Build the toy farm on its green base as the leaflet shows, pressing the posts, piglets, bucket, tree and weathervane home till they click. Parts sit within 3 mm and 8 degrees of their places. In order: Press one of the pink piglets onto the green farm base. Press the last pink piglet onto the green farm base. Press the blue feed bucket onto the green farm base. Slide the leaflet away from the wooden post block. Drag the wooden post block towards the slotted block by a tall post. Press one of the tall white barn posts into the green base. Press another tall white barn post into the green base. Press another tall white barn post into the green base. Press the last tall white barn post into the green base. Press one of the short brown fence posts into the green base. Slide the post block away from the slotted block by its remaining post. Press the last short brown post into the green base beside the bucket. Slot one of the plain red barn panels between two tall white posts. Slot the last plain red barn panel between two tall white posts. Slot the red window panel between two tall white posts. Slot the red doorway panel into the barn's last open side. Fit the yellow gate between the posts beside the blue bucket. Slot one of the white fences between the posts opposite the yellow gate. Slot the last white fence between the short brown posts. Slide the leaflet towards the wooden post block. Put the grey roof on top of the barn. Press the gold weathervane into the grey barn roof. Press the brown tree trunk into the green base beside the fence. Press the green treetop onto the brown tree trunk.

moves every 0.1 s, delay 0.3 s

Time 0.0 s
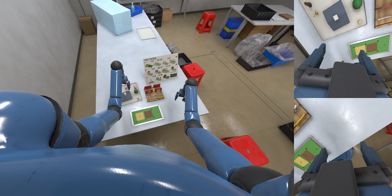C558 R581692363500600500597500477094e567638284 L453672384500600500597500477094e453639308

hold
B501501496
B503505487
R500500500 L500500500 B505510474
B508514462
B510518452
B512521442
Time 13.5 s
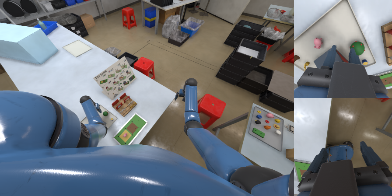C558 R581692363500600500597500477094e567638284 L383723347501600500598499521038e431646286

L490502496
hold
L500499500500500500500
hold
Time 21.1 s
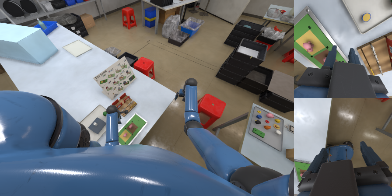C558 R581692363500600500597500477094e567637284 L439721326500600500493500600036e455653248

L471513511500527501500
L481508507501517501500
L491504503501508500500
hold
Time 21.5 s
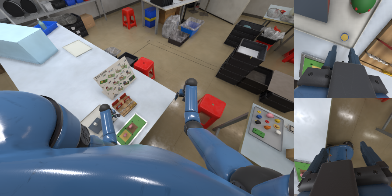C558 R581692363500600500597500477094e567638284 L422728333501600500547500588036e452654261

hold
L500500500500500501500
hold
L500501500
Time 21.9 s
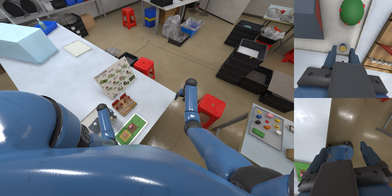C558 R581692363500600500597500477094e567638284 L417731335501600500560499580036e450653264

L500506500
L500511500
L500512500
L500511500
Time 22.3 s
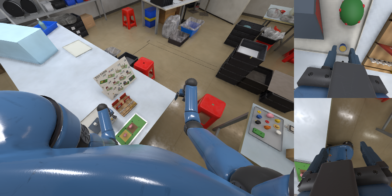C558 R581692363500600500597500477094e567637284 L417731335500600500560500580036e450653264

L500507500
hold
hold
L500499499500500500464
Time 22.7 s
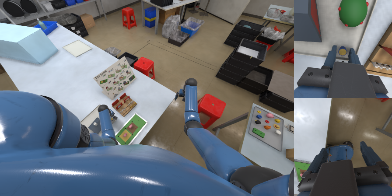C558 R581692363500600500597500477094e567637284 L417736335500600500560500580036e450653266

hold
L500500500
hold
hold
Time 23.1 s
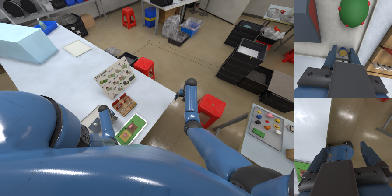C558 R581692363500600500597500477094e567637284 L417736335500600500560500580036e450653266

hold
hold
hold
L500491500
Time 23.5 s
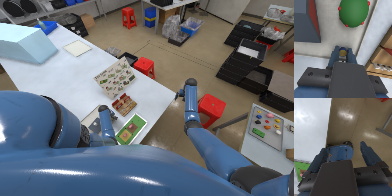C558 R581692363500600500597500477094e567637284 L417737335500600500560500580023e450653266

L503481499
L517475493
L533474487499501500500
L544477483
L551481481500501499500
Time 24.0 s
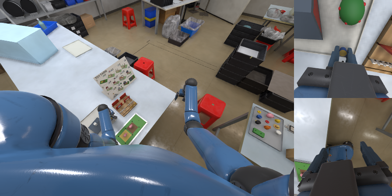C558 R581692362500600500597500477094e567637284 L419731334500600501560500580023e451653264

L554484480500501499500
L554487479500501499500
L555493479500501499500
L554498479500501499500
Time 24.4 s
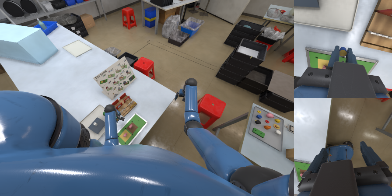C558 R581692363500600500597500477094e567637284 L439721327499600500561500579023e455653251

L547505482500501499500
L539512486499501499500
L531519489499501499500
L524523491
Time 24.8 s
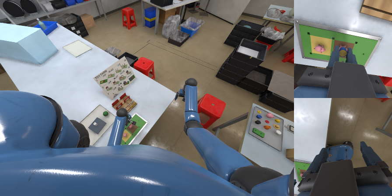C558 R581692363500600500597500477094e567637284 L462718318499600501562500578023e451652239

L515522494
L507517497
L502509499
L501503499
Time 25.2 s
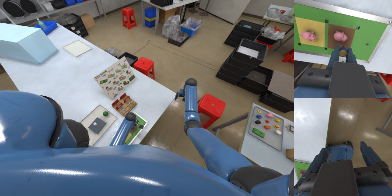C558 R581692363500600500597500477094e567637284 L475727313499600500563501577023e446652240

hold
L500500500
hold
L500503501
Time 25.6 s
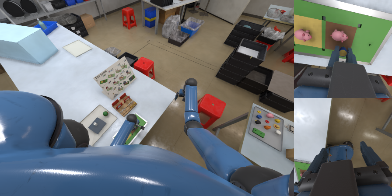C558 R581692363500600500597500477094e567637284 L476731313500600500563500577023e446652241

L501507501
L501509500
L500509500
L500508500
L500507500
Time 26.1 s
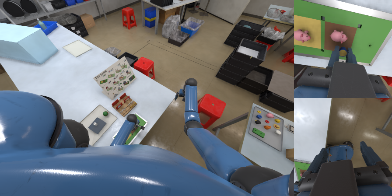C558 R581692363500600500597500477094e567637284 L476732313500600500563500577023e446652242

hold
hold
hold
L500503501500500500510
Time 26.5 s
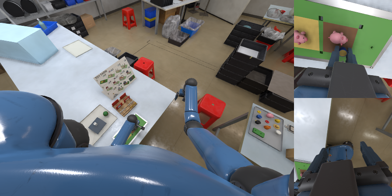C558 R581692363500600500597500477094e567638284 L476735313500600500563500577023e447652243

L500501502
L500500502
hold
hold
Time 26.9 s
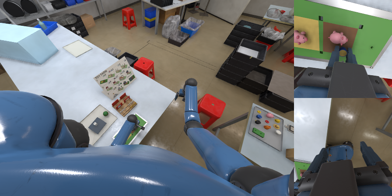C558 R581692363500600500597500477094e567638284 L476735313500600500563500577023e447652243

hold
hold
hold
hold
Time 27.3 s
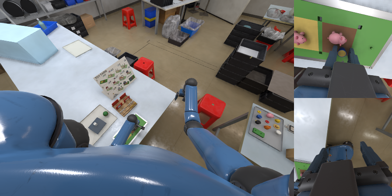C558 R581692363500600500597500477094e567637284 L476735313500600500563500577033e447652243

hold
R502494498 L500491500
R505487495500501500500 L499481501
R510479491500503500500 L498470501
R514473487500504500500 L496462503500501500503
R513476489500503500500 L486462513500508500500
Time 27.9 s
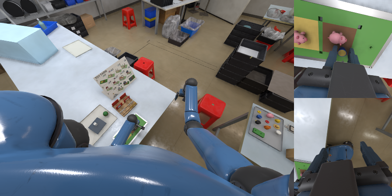C558 R582691362500600500597500477094e567638284 L476733313500600500563500577033e447652242

R508485493500502500500 L475466523499515499500
R504494497 L469469529499518498500
R501499500 L466471532500518496500
L466472534501518494500
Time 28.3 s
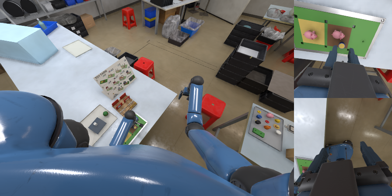C558 R586681358500600500596500472094e569639282 L473718317500600500567500574033e447652241

L467472535502518492500
L469472536504517491500
L470472537506515489500
L471473538507514488500
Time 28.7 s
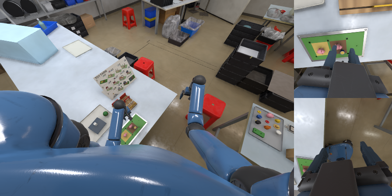C558 R588679357500600500596500471094e569639281 L459705330507600500584494553036e453653250

L471472539509513488500
L471472539511511488500
L471471539513509488500
L471470538514508489500
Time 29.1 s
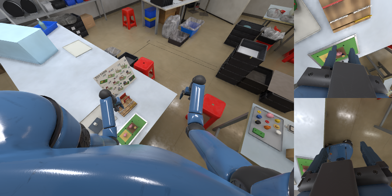C558 R587679357500600500596500471094e569639281 L446692347525597504592475530036e450653269

L470470536515507490500
L468469534516506490500
L467467533516505490500
L466466531517504491500
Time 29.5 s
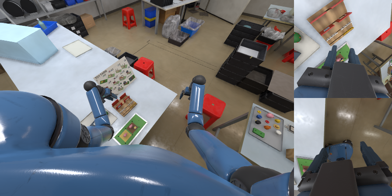C558 R588679357500600500596500471094e570639281 L433679364544588516588454509036e440649285

L465466529518503492500
L463465527519502493500
L462464525519501493500
L462463522518501493500
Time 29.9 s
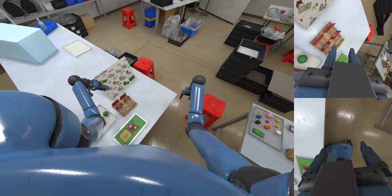C558 R588679357500600500596500471094e570639281 L418665379559574532580441489036e427641296

L461463520519500494500
L460462517519499495500
L459461514519498496500
L459462512519498496500
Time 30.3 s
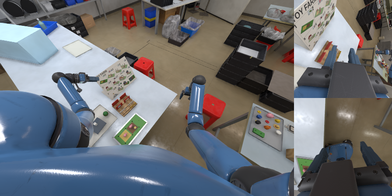C558 R588679357500600500596500471094e570639281 L401649391568555549572438469036e414631303

L461465509517498496500
L470472506513497497500
L482482503509498499500
L492492501
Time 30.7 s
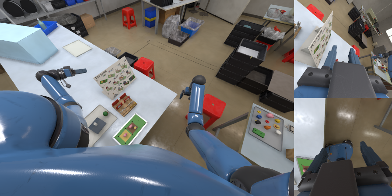C558 R588679357500600500596500471094e570639281 L383632398570533563569445452036e401619306

L498497501
hold
hold
hold
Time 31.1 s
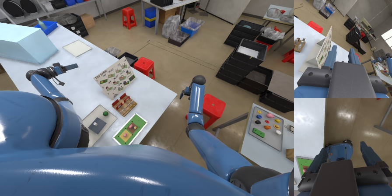C558 R588679357500600500596500471094e570639281 L374623399569522569568450447036e395611308

hold
R500501499 L500501499
R500504499e500504501 L501504499e501506499
R500509500e500509501 L501509500e501511499
R500513500e500514501 L500513500e500515500
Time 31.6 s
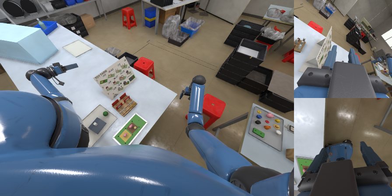C558 R588679357500600500596500471094e570639281 L374623400569522569568450447036e394611308

R500517500e500518501 L500517500e500518500
R500521500e500520500 L500521500e500520500
R500525500e500520500 L500525500e500520500
R500524500e500520500 L500524500e500520500
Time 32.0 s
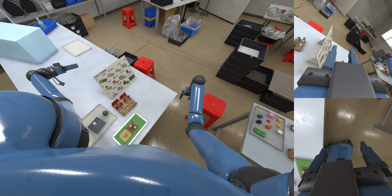C558 R587679357500600500596500471094e569639281 L374623400569522569568450447036e394612308

R500521499e500520500 L500520500e500520500
R500519499e500520500 L500519500e500520500
R500519499e500520501 L500519499e500520500
R500520500e500520501 L500520499e500521500
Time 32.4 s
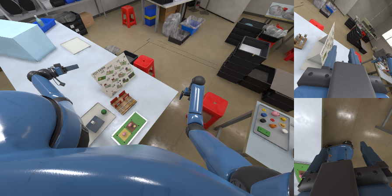C558 R588681357500600500596500471094e570639281 L374625399569522569568450447036e394612308

R500521500e500520501 L500521500e500521500
R500520500e500520501 L500520500e500521500
R500520500e500520501 L500519500e500521500
R501520500e500520500 L500520500e500521500
